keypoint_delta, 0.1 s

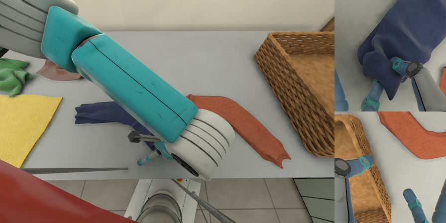R 335 115 160, 0 100 0, -52 0 85, 60, tips 0 -37 124, 96 0 109, 0 36 123, -92 0 112. L -7 359 103, -23 93 28, -61 -36 70, 0, tips 0 8 125, 91 0 112, 0 -5 124, -91 0 113. Base. Head 20 60. Camera 375, 0 87 50, 100 0 0

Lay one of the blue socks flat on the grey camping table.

R500500500498500504502500496i500500500m500500500r496500496 L498500502503501496503500496t500469477i494500504m500536467r505500503 B500500500 E500500
